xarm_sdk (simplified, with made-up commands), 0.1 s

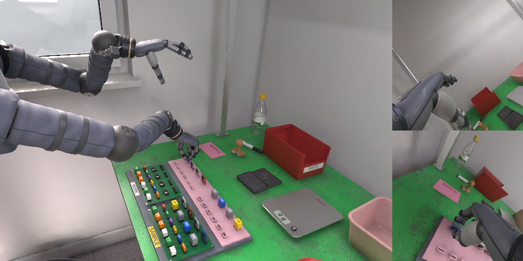R 669 38 798, 2 0 -100, 100 -5 2, 3, tips 15 37 124, 23 56 125, 6 55 125, -10 40 64, -21 39 57. L 587 -26 1191, 64 -18 -74, -72 20 -67, 96, tips 15 12 123, 21 -106 124, 4 -106 125, -13 -107 122, -28 -104 102. Base. Camera 239 -823 1421, 42 78 -46, 89 -46 3
right.set_servo_cartesian([669.3, 38.0, 798.3, 179.1, -0.3, 87.4])
right.set_gripper_position(31)
right.move_thumb(14.9, 37.0, 123.6)
right.move_index(23.4, 55.6, 124.9)
right.move_middle(6.0, 55.3, 125.1)
right.move_ring(-9.7, 40.2, 64.1)
right.move_little(-21.2, 39.0, 57.3)
left.set_servo_cartesian([587.3, -26.1, 1191.2, -138.0, -0.2, -105.9])
left.set_gripper_position(850)
left.move_thumb(15.0, 12.0, 123.1)
left.move_index(21.1, -105.7, 124.2)
left.move_middle(4.0, -106.2, 125.3)
left.move_ring(-12.6, -106.9, 121.5)
left.move_little(-28.2, -104.4, 102.2)
base.move(0.0, 0.0, 0.0)

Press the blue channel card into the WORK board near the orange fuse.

right.set_servo_cartesian([669.2, 38.0, 799.0, 179.1, -0.3, 87.3])
right.set_gripper_position(0)
right.move_thumb(16.1, 49.5, 119.2)
right.move_index(22.6, 50.4, 122.8)
right.move_middle(5.5, 48.2, 122.2)
right.move_ring(-9.7, 40.2, 61.1)
right.move_little(-20.2, 40.0, 55.0)
left.set_servo_cartesian([587.0, -26.3, 1191.5, -138.0, -0.1, -105.9])
